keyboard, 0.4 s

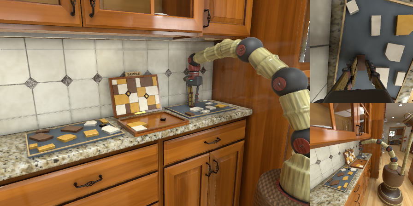R 247 317 1305, -1 100 0, 69 1 -72, 28. Base. Camera 351, 0 23 97, 100 2 0

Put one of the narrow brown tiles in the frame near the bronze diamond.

> r9 x5
